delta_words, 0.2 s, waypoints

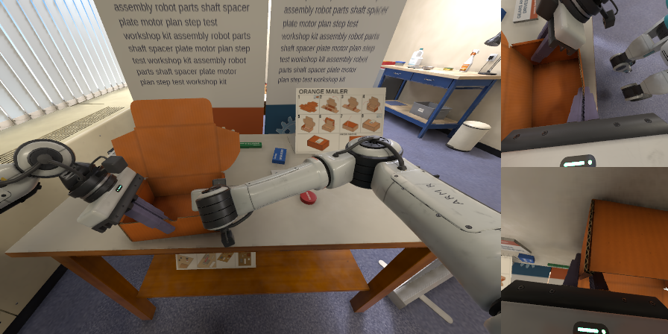R -91 386 397, -13 60 79, -99 -2 -14, 19. L -210 376 255, 50 86 8, 13 2 -99, 3. Base. Head -15 36. Camera 1226, 0 59 81, 100 0 0

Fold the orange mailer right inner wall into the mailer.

R right 3 down 6 away 3 tipright 1 close 18 L left 2 down 5 near 1 tipnear 1 close 2 B500500500
